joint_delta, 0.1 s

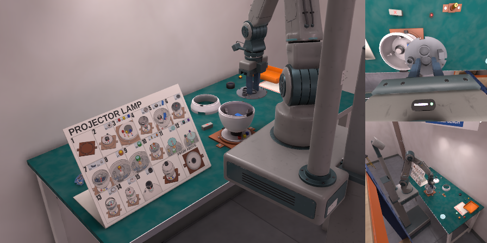R joints 46 19 15 134 -11 29 -20, 356 -191 175, -1 -1 -100, -4 -100 1, 29. Torso joints 589. Base. Camera -413 937 790, 63 -61 -48, -72 -69 -5

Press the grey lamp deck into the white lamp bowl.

R407477496540510483634471 B500500500
